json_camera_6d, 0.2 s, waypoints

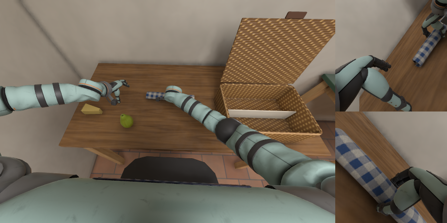R 18 -98 793, 0 41 91, 5 -91 41, 39, tips 13 8 104, 17 60 106, 3 59 106. L -230 -94 651, 6 36 93, -32 89 -33, 81, tips 13 11 103, 18 -89 104, 4 -90 105. Base. Camera 651, 0 -51 -86
{"right": {"position": [0.018, -0.098, 0.793], "rotation": [-0.999, -0.041, 0.020, 0.045, -0.913, 0.406], "gripper": 0.039, "thumb": [0.013, 0.008, 0.104], "index": [0.017, 0.060, 0.106], "middle": [0.003, 0.059, 0.106]}, "left": {"position": [-0.230, -0.094, 0.651], "rotation": [0.944, 0.282, -0.172, -0.324, 0.888, -0.327], "gripper": 0.081, "thumb": [0.013, 0.011, 0.103], "index": [0.018, -0.089, 0.104], "middle": [0.004, -0.090, 0.105]}, "base": [0.000, 0.000, 0.000]}

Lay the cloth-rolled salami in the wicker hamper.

{"right": {"position": [0.018, -0.098, 0.793], "rotation": [-0.999, -0.040, 0.020, 0.045, -0.913, 0.406], "gripper": 0.025, "thumb": [0.014, 0.031, 0.101], "index": [0.017, 0.046, 0.102], "middle": [0.004, 0.050, 0.103]}, "left": {"position": [-0.230, -0.094, 0.651], "rotation": [0.944, 0.282, -0.172, -0.324, 0.888, -0.327], "gripper": 0.081, "thumb": [0.013, 0.011, 0.103], "index": [0.017, -0.089, 0.104], "middle": [0.003, -0.090, 0.105]}, "base": [0.000, 0.000, 0.000]}
